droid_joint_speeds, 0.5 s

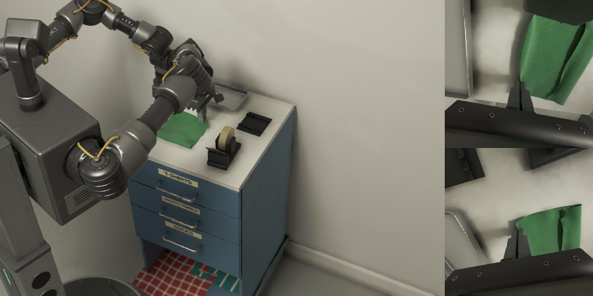R joints 101 -10 -125 57 -64 28 54, 615 -13 29, 0 0 -100, -96 -28 0, 2. L joints 106 8 -126 85 -58 19 94, 574 114 32, 0 0 -100, -96 -27 0, 2. Torso joints 727. Base. Camera -454 -1250 1441, 50 53 -69, 71 -70 -2

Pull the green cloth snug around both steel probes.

[0.27, 0.36, 0.32, 0.98, -0.10, -0.24, 0.51, 0.95, 0.24, 0.06, 0.23, 0.70, -0.07, -0.09, 0.58, 0.97, -0.001, 0.000, 0.000, 0.000]
